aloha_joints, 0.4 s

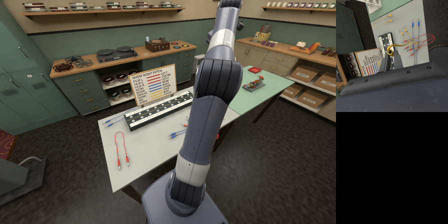R joints 50 30 35 0 88 40, 429 -438 538, 30 -35 -89, -95 -5 -30, 13. Torso joints 584. Base. Head -31 45. Camera 10 110 762, 60 -37 -71, -52 -85 0
[0.872, 0.516, 0.613, 0.002, 1.537, 0.699, 0.11, 0.584, 0.000, 0.000, 0.000, -0.549, 0.787]

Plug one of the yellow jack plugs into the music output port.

[0.872, 0.515, 0.613, 0.001, 1.537, 0.699, 0.00, 0.584, 0.000, 0.000, 0.000, -0.548, 0.788]
